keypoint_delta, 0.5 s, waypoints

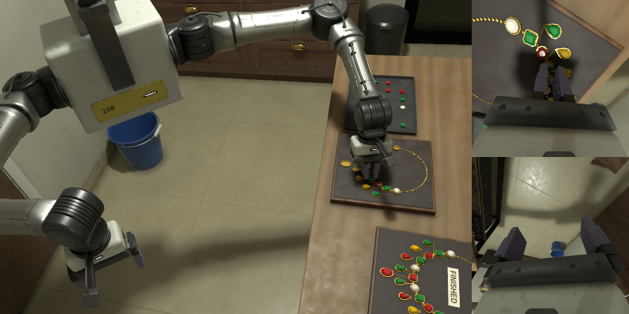R -323 688 367, 0 100 0, -92 0 -40, 94. L 246 898 719, 0 96 -26, -100 0 -2, 13. Camera 1742, -9 74 67, 99 13 0

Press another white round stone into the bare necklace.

R500500500500500500500500500 L500499500486500501517500501
